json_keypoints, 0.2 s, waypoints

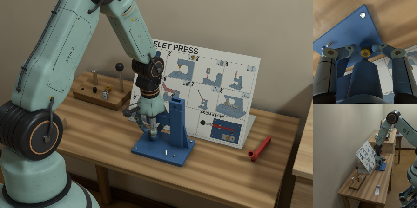R 377 -164 830, 0 -2 -100, 93 38 -1, 35, tips 0 -26 146, 22 13 146, -22 13 146. Base. Camera -676 -530 1748, 77 26 -59, 29 -96 -4
{"arm": {"points": [376.6, -161.3, 950.5, 350.9, -174.0, 830.7, 402.1, -153.1, 830.3], "thumb": [0.0, -25.6, 146.4], "index": [22.3, 13.3, 146.2], "middle": [-21.9, 12.8, 146.1]}, "base": [0.0, 0.0, 0.000]}

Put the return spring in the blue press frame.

{"arm": {"points": [376.5, -159.2, 960.7, 351.4, -171.4, 840.8, 402.3, -150.7, 840.6], "thumb": [0.0, -26.7, 146.4], "index": [22.2, 13.1, 146.2], "middle": [-21.9, 12.2, 146.4]}, "base": [-0.3, -0.1, 0.000]}
